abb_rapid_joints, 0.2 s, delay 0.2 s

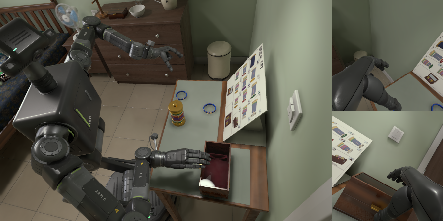R joints 55 43 -105 121 -37 -97 115, 452 -169 109, 74 -7 -67, 64 -21 73, 96, tips 15 -8 124, 21 101 125, 4 104 125, -12 105 122, -28 97 106. L joints 44 90 -62 132 17 -56 138, 441 374 202, 58 -35 -74, -58 -81 -8, 95, tips 15 8 124, 24 -101 126, 6 -102 125, -10 -40 66, -21 -39 60. Torso joints 336. Camera 430 -557 915, -8 64 -76, 98 -9 -18
T_ROB_R: MoveAbsJ [55.3,43.2,-105.2,120.9,-36.7,-97.2,114.6], vmax, fine, tool0;
T_ROB_R: g_MoveTo 95.7;
T_ROB_R: Set_thumb [14.7,-7.8,123.9];
T_ROB_R: Set_index [21.2,101.4,125.2];
T_ROB_R: Set_middle [3.9,104.4,125.2];
T_ROB_R: Set_ring [-12.3,104.7,121.7];
T_ROB_R: Set_little [-27.5,97.5,105.8];
T_ROB_L: MoveAbsJ [44.0,89.9,-62.4,131.8,17.3,-55.8,137.8], vmax, fine, tool0;
T_ROB_L: g_MoveTo 94.5;
T_ROB_L: Set_thumb [14.9,7.9,124.3];
T_ROB_L: Set_index [24.3,-101.5,125.6];
T_ROB_L: Set_middle [6.0,-101.7,125.0];
T_ROB_L: Set_ring [-9.7,-39.8,65.9];
T_ROB_L: Set_little [-21.4,-38.6,59.8];
Set_torso [335.9];

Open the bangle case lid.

T_ROB_R: MoveAbsJ [54.5,42.8,-105.3,119.5,-37.4,-96.7,115.4], vmax, fine, tool0;
T_ROB_R: g_MoveTo 81.4;
T_ROB_R: Set_thumb [14.7,-0.8,124.8];
T_ROB_R: Set_index [21.2,95.3,125.3];
T_ROB_R: Set_middle [3.9,96.7,125.1];
T_ROB_R: Set_ring [-12.3,97.2,121.6];
T_ROB_R: Set_little [-28.2,97.0,106.0];
T_ROB_L: g_MoveTo 94.2;
T_ROB_L: Set_thumb [15.0,7.9,124.5];
T_ROB_L: Set_index [24.2,-101.4,125.7];
T_ROB_L: Set_middle [5.9,-101.8,125.0];
T_ROB_L: Set_ring [-9.7,-39.8,65.8];
T_ROB_L: Set_little [-21.2,-38.6,59.9];
